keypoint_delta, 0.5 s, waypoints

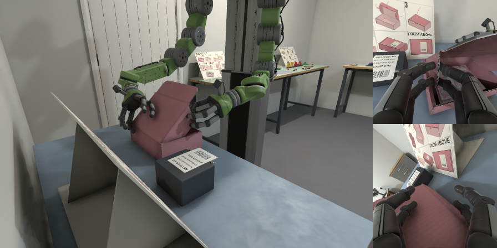R -177 256 703, 30 44 -85, -77 64 6, 79, tips 18 -47 147, 18 47 147, -18 47 147, -18 -47 147. L 9 242 664, -89 33 -31, -36 -10 93, 0, tips 18 8 145, 18 -5 144, -18 -6 144, -18 7 145. Base. Camera 1169, -1 36 93, 100 2 0

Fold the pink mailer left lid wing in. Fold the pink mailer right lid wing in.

R504505500503497499495503500t500500500i500500500m500500500r500500500 L500501500499498505502499496t500501500i500498500m500498500r500501500 B500500500
